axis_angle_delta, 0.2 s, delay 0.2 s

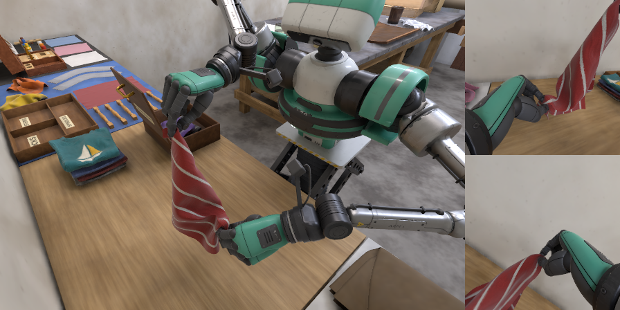R 564 9 371, 61 0 -79, 79 11 60, 0, tips 14 44 122, 17 53 124, 6 45 63, -10 42 56, -22 42 51. L 544 125 167, 11 -75 -66, -99 1 -17, 0, tips 15 -40 123, 16 -55 124, 7 -44 66, -10 -41 58, -22 -41 53. Base. Camera 749 384 641, -51 -59 -63, -75 66 0

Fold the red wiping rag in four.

right thumb: 0.8 3.6 -2.3; index: 0.8 -3.8 -2.6; middle: 0.0 -0.1 0.0; ring: 0.0 0.0 0.0; little: 0.1 -0.1 0.1
left position: 0.1 0.0 0.1; gripper: 1.0; thumb: 0.0 1.1 0.2; index: -0.1 -0.9 0.2; middle: -0.1 0.0 0.7; ring: 0.0 0.1 0.7; little: 0.0 0.1 0.6
base: 0.0 0.0 0.0
